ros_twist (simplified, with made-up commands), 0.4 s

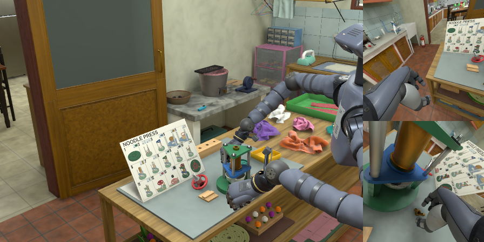R 554 -278 48, 0 0 -100, 78 63 0, 18, tips 15 23 124, 15 70 125, 6 43 74, -10 40 66, -21 39 60. L 441 301 234, 7 -42 -91, -99 -17 0, 15, tips 15 -26 124, 15 -68 125, 7 -43 74, -10 -40 66, -22 -39 59. Base. Camera 317 1412 978, 25 -89 -37, -97 -26 -3

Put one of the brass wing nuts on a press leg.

right_twist: {linear: {x: 0.002, y: 0.001, z: -0.049}, angular: {x: -0.01, y: -0.02, z: -0.02}}
right_gripper: {position: 0.012}
right_thumb: {thumb_x: 0.000, thumb_y: 0.009, thumb_z: 0.000}
right_index: {index_x: 0.001, index_y: -0.010, index_z: 0.000}
right_middle: {middle_x: 0.000, middle_y: 0.000, middle_z: 0.000}
right_ring: {ring_x: 0.000, ring_y: 0.000, ring_z: 0.000}
right_little: {little_x: 0.001, little_y: 0.000, little_z: -0.001}
left_twist: {linear: {x: 0.000, y: 0.000, z: 0.000}, angular: {x: 0.00, y: 0.00, z: 0.00}}
left_gripper: {position: 0.015}
left_thumb: {thumb_x: 0.000, thumb_y: 0.000, thumb_z: 0.000}
left_index: {index_x: 0.000, index_y: 0.000, index_z: 0.000}
left_middle: {middle_x: 0.000, middle_y: 0.000, middle_z: 0.000}
left_ring: {ring_x: 0.000, ring_y: 0.000, ring_z: 0.000}
left_little: {little_x: 0.000, little_y: 0.000, little_z: 0.000}
cmd_vel: {linear: {x: 0.000, y: 0.000}, angular: {z: 0.000}}
